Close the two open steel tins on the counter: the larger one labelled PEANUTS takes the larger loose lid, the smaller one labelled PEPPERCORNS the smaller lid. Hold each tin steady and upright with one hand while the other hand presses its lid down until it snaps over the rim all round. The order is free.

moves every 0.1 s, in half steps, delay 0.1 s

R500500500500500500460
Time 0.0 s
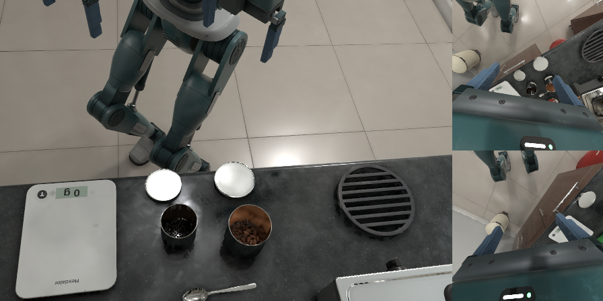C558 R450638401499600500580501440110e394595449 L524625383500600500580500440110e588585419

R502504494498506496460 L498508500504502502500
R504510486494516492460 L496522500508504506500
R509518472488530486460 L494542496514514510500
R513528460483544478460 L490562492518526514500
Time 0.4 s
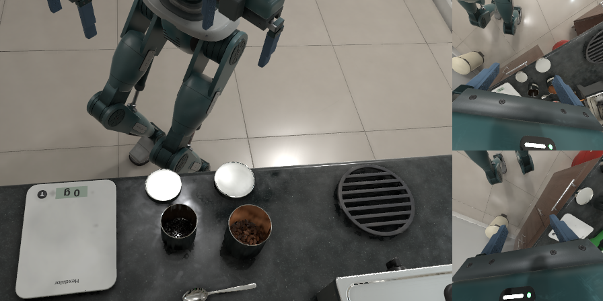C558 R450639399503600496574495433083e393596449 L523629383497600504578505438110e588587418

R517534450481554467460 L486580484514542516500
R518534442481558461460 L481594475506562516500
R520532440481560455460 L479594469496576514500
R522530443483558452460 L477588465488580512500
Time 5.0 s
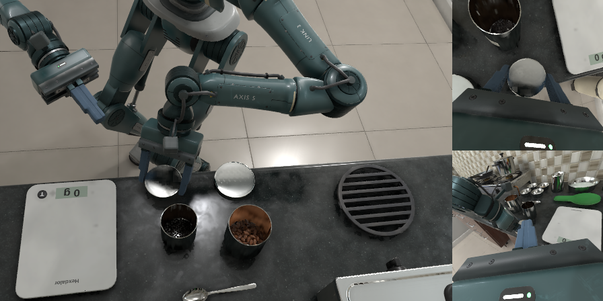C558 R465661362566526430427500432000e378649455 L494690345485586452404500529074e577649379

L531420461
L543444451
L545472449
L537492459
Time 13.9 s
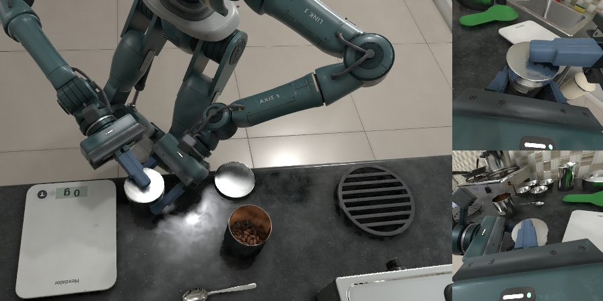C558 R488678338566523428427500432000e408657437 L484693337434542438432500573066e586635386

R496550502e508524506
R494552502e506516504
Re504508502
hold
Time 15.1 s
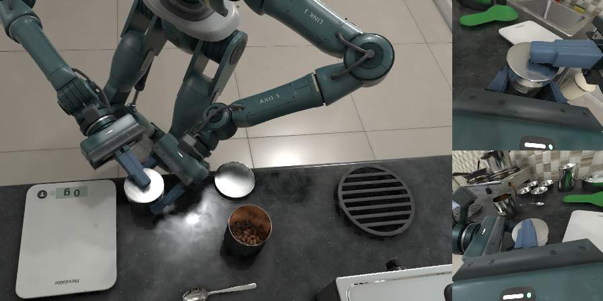C558 R487678339566524429427500432000e406655437 L484693338434542438432500573066e586635386

R467438535e445484523 L506474488500494500500
R459450541e443498531 L517472470500482498500
R463466539e451502531 L529482453500470500500
R475480531e465500523 L536492443498462500500
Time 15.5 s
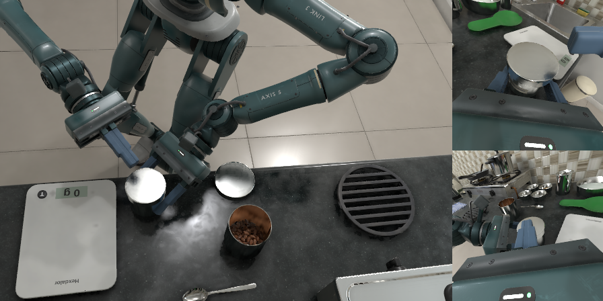C558 R481667345566526429427500432000e396650440 L486688335438543434427500569066e586632386

R483488522 L536496441498460500500
R492494510 L538500443500462500500
L537504445500464500500
L529512455500470500500
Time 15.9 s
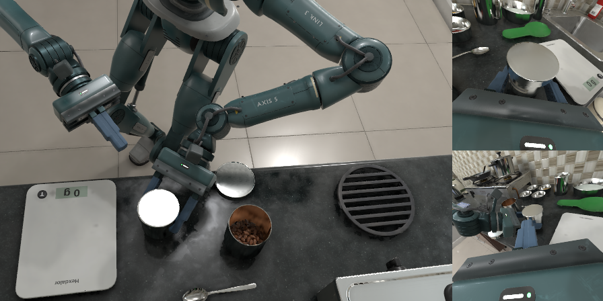C558 R477664350566526429427500432000e391650444 L494687322459542419411500545066e585638385

L521520469500478500500
L510522484498488500500
L504522496498496500530
L500516500
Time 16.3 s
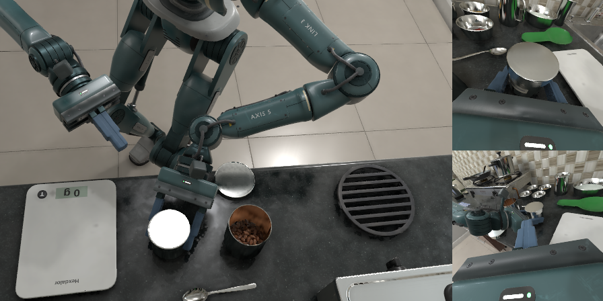C558 R477664349566526429427500432000e391650444 L499691315473542413404500529066e582648384

hold
hold
hold
hold
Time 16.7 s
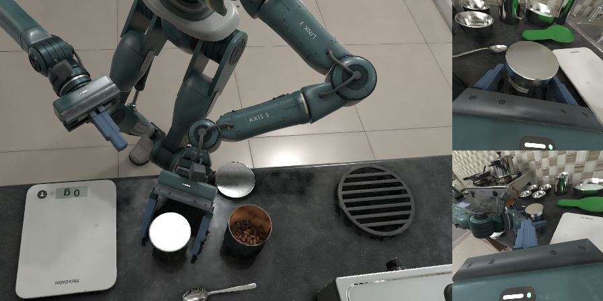C558 R477664349566526429427500432000e391650444 L499693315473542413404500529096e582648384

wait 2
L504496510502502498500
L507490522504506498500
L511484540504512496500
L515478556506516494500
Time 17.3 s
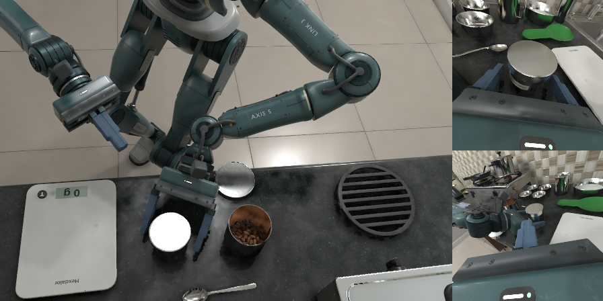C558 R477664349566526429427500432000e391650444 L500692317472543414405500531096e583644385

L520474571510522494500
L526472577512526492500
L536480569512528490500
L545488557512530490500
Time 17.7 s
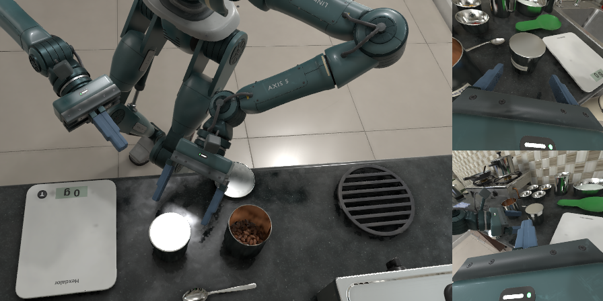C558 R477664349566526430427500432000e391650444 L504687331461550423411503546096e586618388

L551494545514532492500
L555500539514532490514
L559502538514530488500
L559502536514530490500
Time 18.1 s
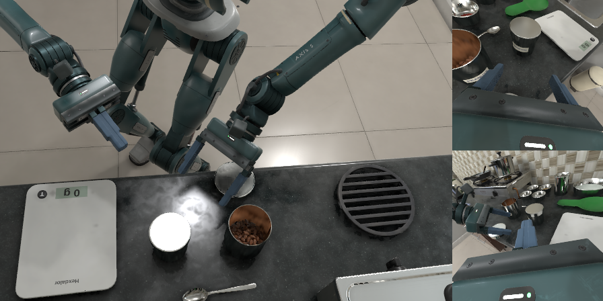C558 R477664350566526430427500432000e391650444 L516685343448561441427503568104e589596404

L557504534512528490500
L551504531512526490500
L537502523510520492500
L522502517506514496500
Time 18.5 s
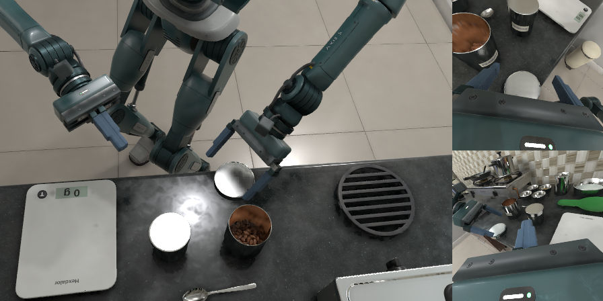C558 R477664350566526430427500432000e391650444 L527685349442568456440501580110e596601418

L510502508
L504500502
L502500500500502500500
hold
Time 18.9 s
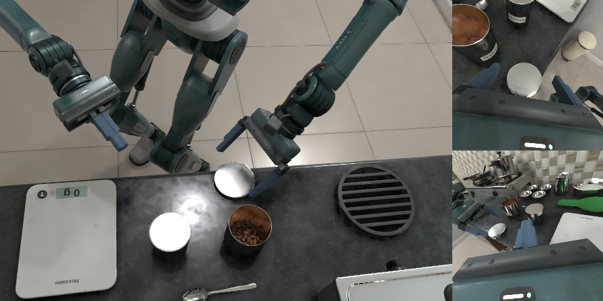C558 R477664349566526429427500432000e391650444 L530686352441571461445500584110e598603422

hold
L498512500500500500496
L498524500
L498532498
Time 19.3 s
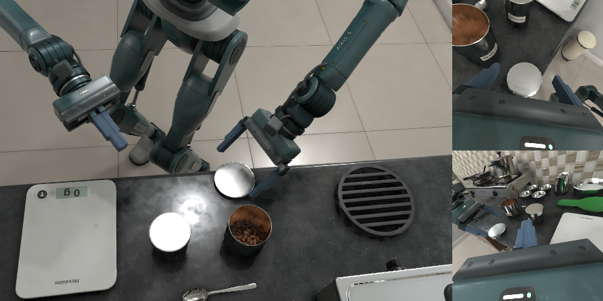C558 R477664350566526429427500432000e391650444 L530686352440571461446500584109e599604422

L500536498
L500532500
L500524500
L500514500
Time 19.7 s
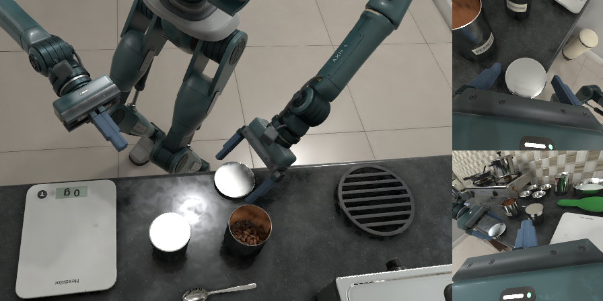C558 R477664349566526429427500432000e391650444 L530694351440570461446500584106e599609418

hold
hold
L500500500500500498465
hold
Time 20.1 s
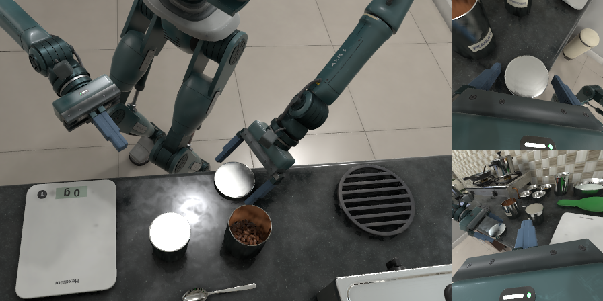C558 R477664350566526429427500432000e391650444 L530695351441571461446500584106e599609417

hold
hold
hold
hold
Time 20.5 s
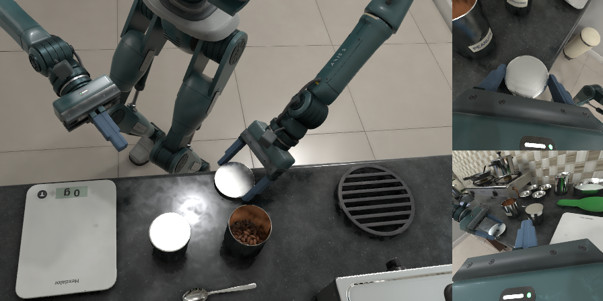C558 R477664349566526429427500432000e391650444 L530695351441571461446501584085e599609417

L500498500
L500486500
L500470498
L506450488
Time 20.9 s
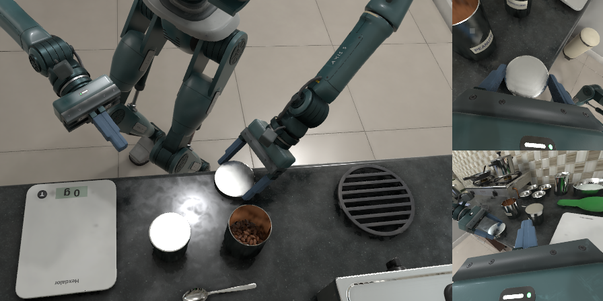C558 R477664349566526429427500432000e391650444 L530693351441571461446501584085e599608418

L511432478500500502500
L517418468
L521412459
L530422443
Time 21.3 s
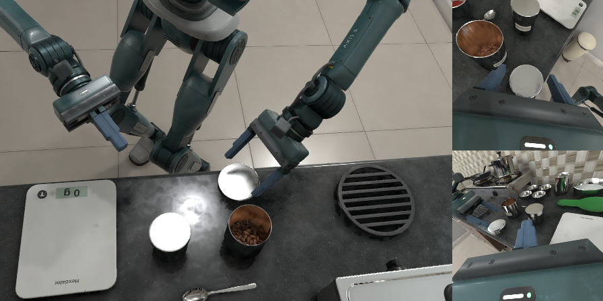C558 R477664350566526429427500432000e391650444 L533678346441571462446500584086e598603423

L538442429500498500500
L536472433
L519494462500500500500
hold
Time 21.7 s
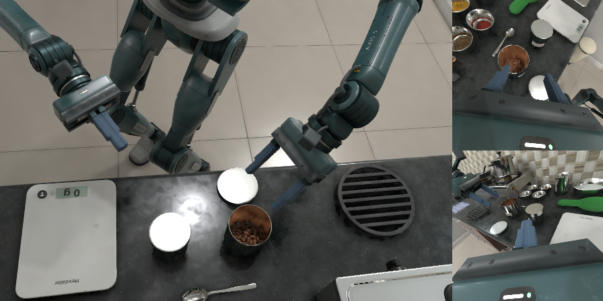C558 R477664349566526429427500432000e391650444 L540668333441571461445500584071e598604421

hold
L494494512500500500539
L487486524
L477480541
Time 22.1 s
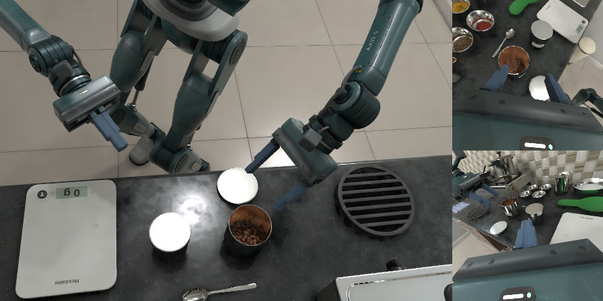C558 R477664349566526429427500432000e391650444 L539667334440571462446500584079e598605420

L471484555
L473524555
L479566543
L485582528
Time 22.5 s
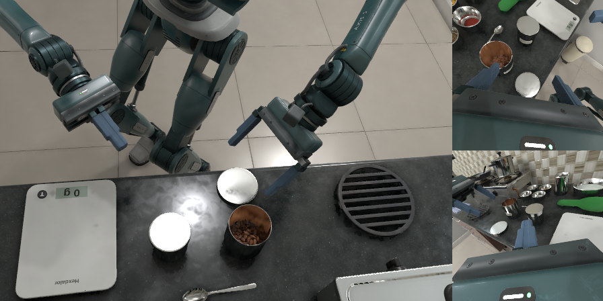C558 R477664350566526429427500432000e391650444 L533671346441571461446500584110e598601426

L492576516
L496554510
L498534506
L500518502
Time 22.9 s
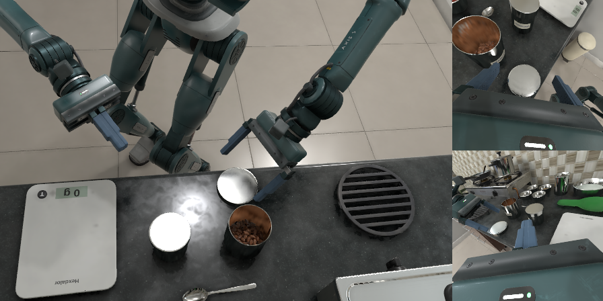C558 R477664349566526429427500432000e391650444 L532683348441571462446500584110e599604423

L500508500
hold
hold
hold
L498512500500500500496
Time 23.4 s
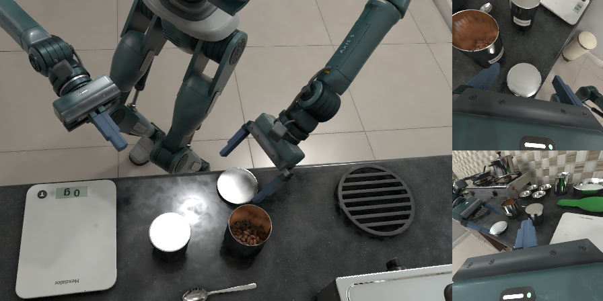C558 R477664349566526429427500432000e391650444 L532685348441571462446500584110e599605422

L498526498
L496538498
L496542498
L498538498
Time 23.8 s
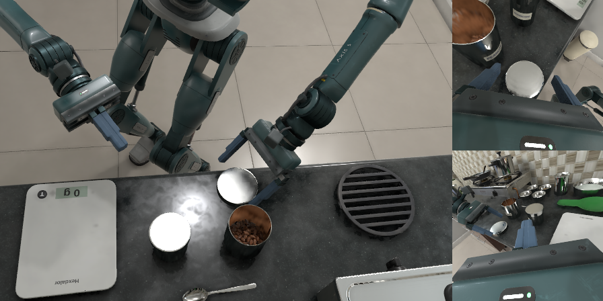C558 R477664349566526429427500432000e391650444 L531691348441571462446500584106e599607419

L500528500
L500516502
hold
hold
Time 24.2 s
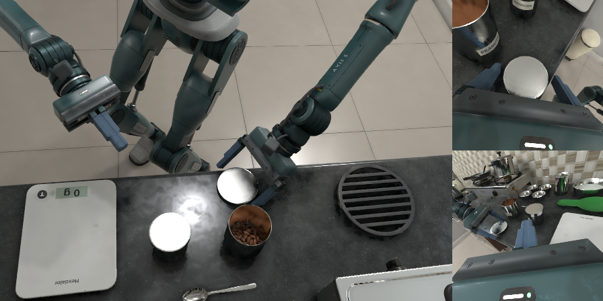C558 R477664350566526429427500432000e391650444 L531696348441571462445500584106e599611416

L500500500500500500465
hold
hold
hold
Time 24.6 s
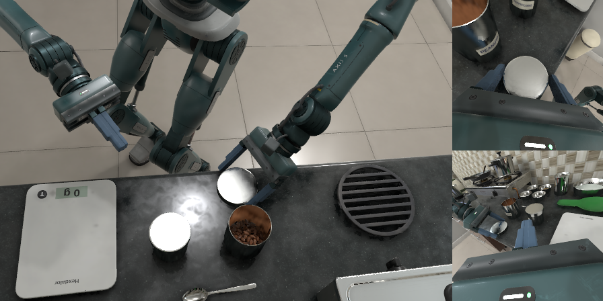C558 R477664349566526429427500432000e391650444 L531696348441571461445500584087e599611416

hold
hold
L500496500
L500486500
L502470498
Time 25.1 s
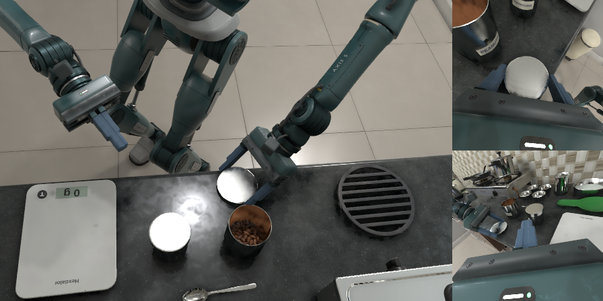C558 R477664349566526429427500432000e391650444 L531696348441571461445500584085e599611416

L502448498
L500428498
L504412490
L513408476
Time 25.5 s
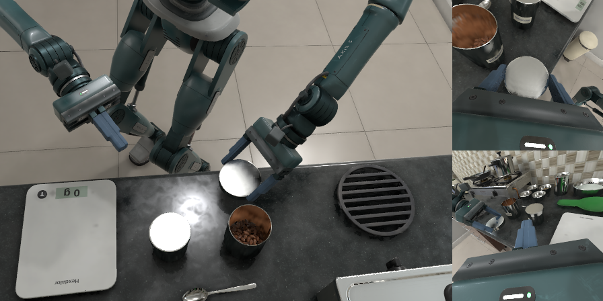C558 R477664349566526429427500432000e391650444 L531683347441571462446500584085e598603422

L529430451
L542458427
L542482421
L538496431
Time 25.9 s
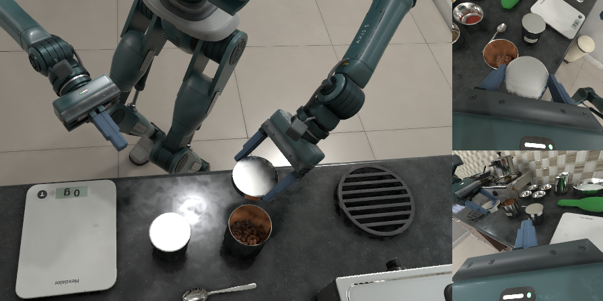C558 R477664350566526429427500432000e391650444 L537670338440571462446500584085e598604422

L527500451
L519500468
L508500484
hold
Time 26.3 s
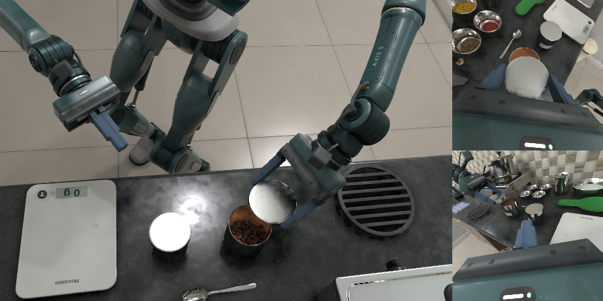C558 R477664349566526429427500432000e391650444 L543669326440570462446500584085e598608415

hold
hold
L502502500
hold
L500500500
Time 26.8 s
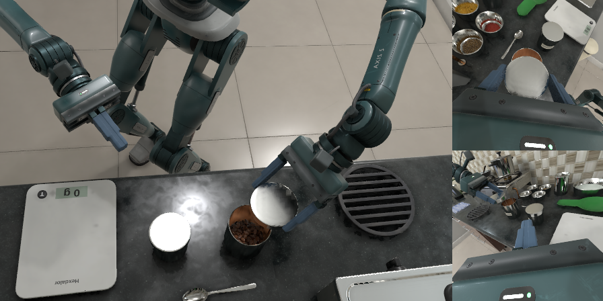C558 R477664349566526429427500432000e391650444 L543669326440570462446500584085e598608415

hold
L498500500
L490504494498500504500
L480510487494500508500
L472516481492500512500
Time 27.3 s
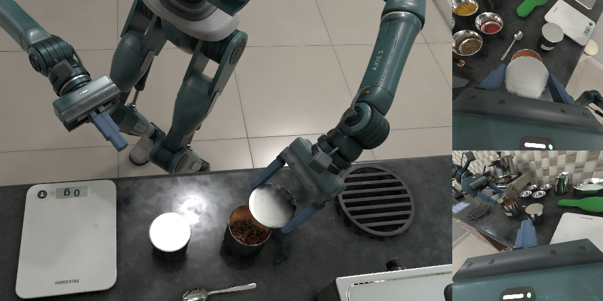C558 R477664350566526429427500432000e391650444 L541670324438568460446500584085e599610414

L469518477492500514500
L474512481492500512500
L482508488
L486504492498500502500
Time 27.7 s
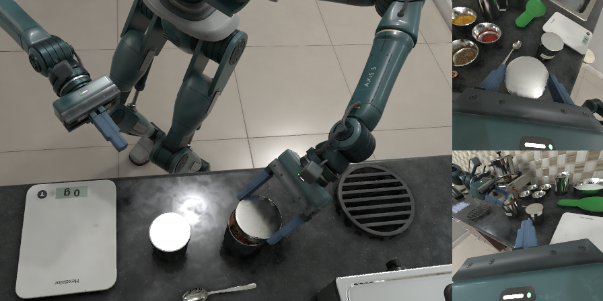C558 R477664349566526429427500432000e391650444 L536673321433561457446500584085e599615411

L488504492
L488504494
L490504494
L494504496504500496500
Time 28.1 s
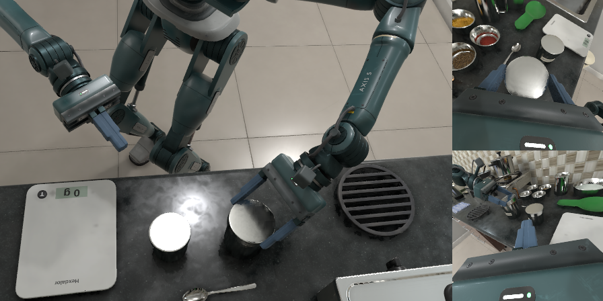C558 R477664349566526429427500432000e391650444 L534674319433560457446500584085e598616408

L498506498506500490500
L498508498508500486500
L500508500508498486500
L502510500506498490500
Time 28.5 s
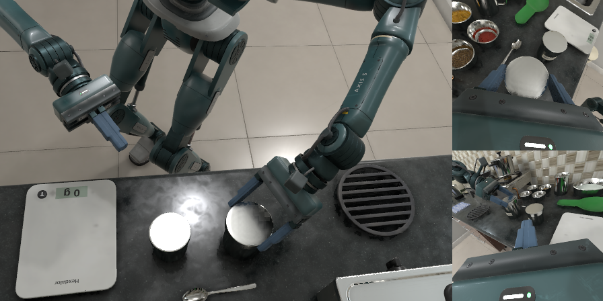C558 R477664349566526429427500432000e391650444 L533675318438567460446500584085e596614405

L502510502504500494500
hold
hold
hold
L500500500500500500517
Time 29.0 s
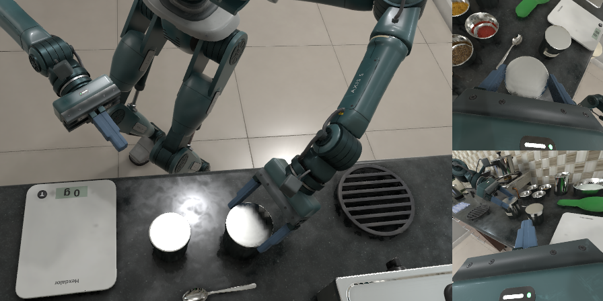C558 R477664350566526429427500432000e391650444 L533677319441571461445500584085e595613404

hold
hold
hold
hold
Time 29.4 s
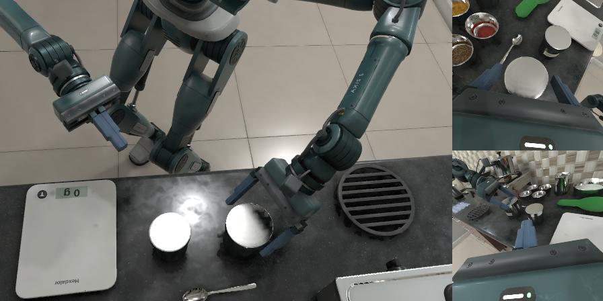C558 R477664350566526429427500432000e391650444 L533677319441571461445500584102e595613404

hold
L500504500498500504500
L498512500494500510500
L496524500490502516500
L496534500487502522500
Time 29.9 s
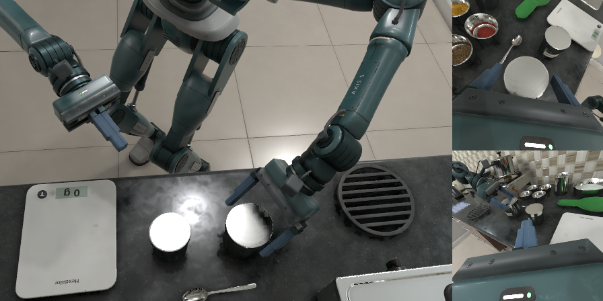C558 R477664350566526429427500432000e391650444 L533678319439568460445500584102e596614404

L496540500485500524500
L496540500483500526500
L498534500483500522500
L500528500488500516500
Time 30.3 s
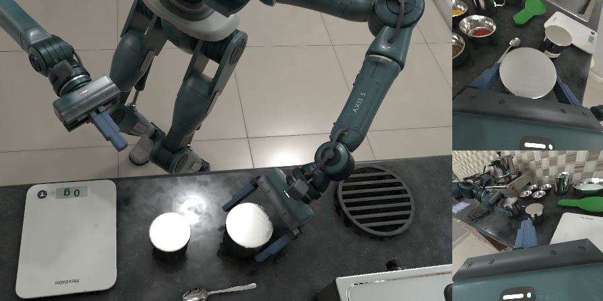C558 R477664350566526429427500432000e391650444 L533687318427549453446500584102e599627406

L500518500494500510500
hold
hold
L500500502500500500500
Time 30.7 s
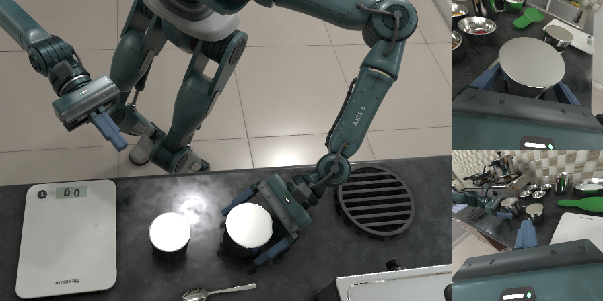C558 R477664349566526429427500432000e391650444 L533690318424542451446500584102e599631406

L500500502500500500462
L500500500
hold
hold
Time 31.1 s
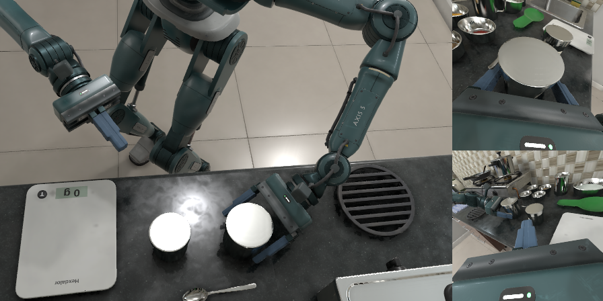C558 R477664349566526429427500432000e391650444 L532690319424542451446500584092e599631406

hold
hold
L498494502
L496480504
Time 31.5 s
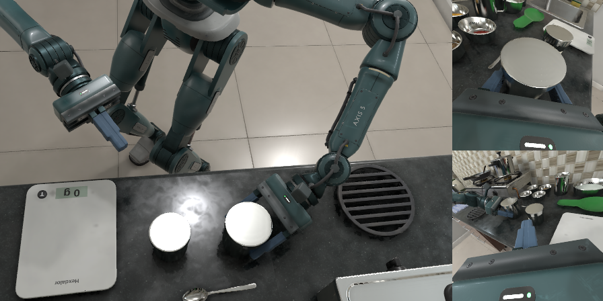C558 R477664349566526429427500432000e391650444 L533690318424542451445500584078e599631406

L482474516
L459480537498498500500
L443486555
L432490562500498502500
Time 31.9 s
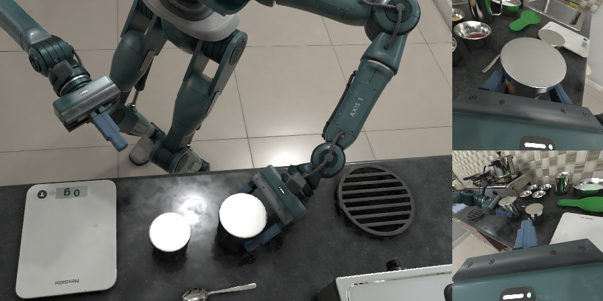C558 R477664349566526429427500432000e391650444 L526686324425542450445501583078e600628411

L426494564500496502500
L422496562500496502500
R504502496 L417496552500494500500
R514508490 L411498540500492500500
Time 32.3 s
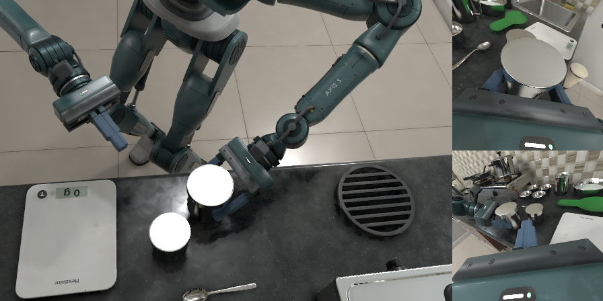C558 R477664349566526429427500432000e391650444 L510685337426542447442500581078e600629410

R525514481 L409502520500490500500
R537520471 L414502496500486500500
R537520471 L430506486500486500500
R529516479 L450512487498490500500
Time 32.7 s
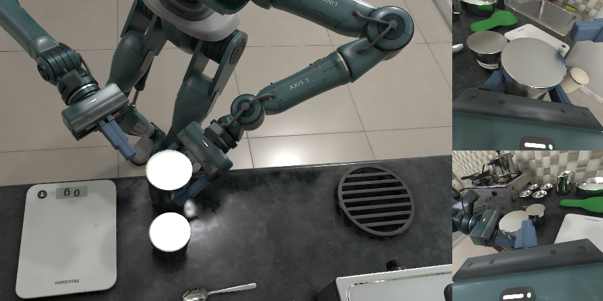C558 R483667344566526430427500431000e399651439 L491685340431543441435500576078e592633394

R516510488 L472518491
R506504494 L488522498
L498518500
L500508500
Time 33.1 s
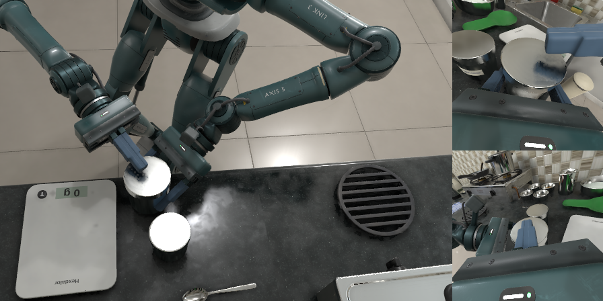C558 R486669342566526430427500432000e402651438 L486690339433542439432500574078e587633387

hold
hold
hold
R506508496
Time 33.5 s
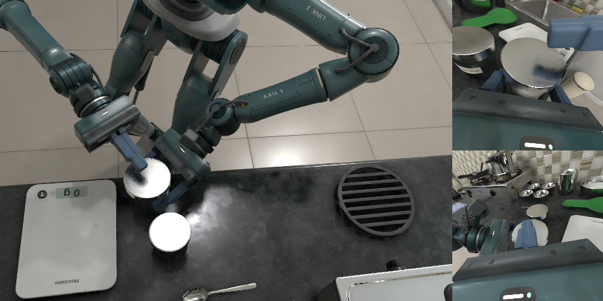C558 R486669342566526429427500432000e402651438 L485690339433542439432500574078e587633387

R510518494
R510522496
R506522496 L500500500500498500500
R504520498
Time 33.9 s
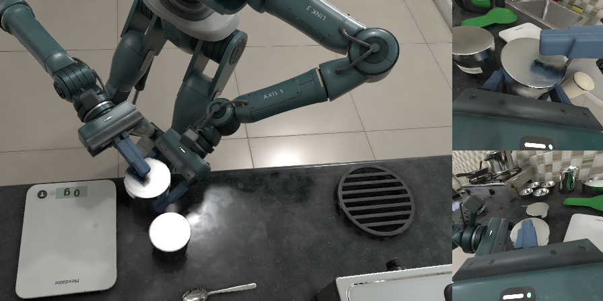C558 R488673341566526429427500432000e404653437 L486690339433542439432500574078e587633387

R502520500
R498522500
R498530500e502498498
R498536500
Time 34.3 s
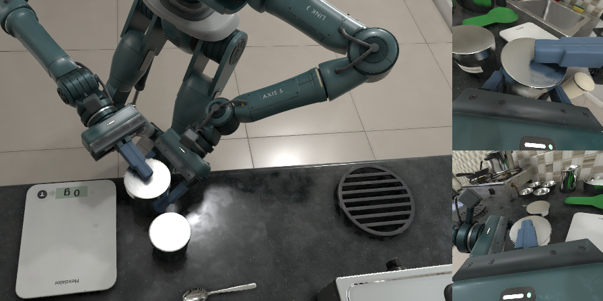C558 R488674341567523429427500431000e405653437 L486690339434543438432499573078e587633387

R496540502
R496540502 L500500502498502500500
hold
hold
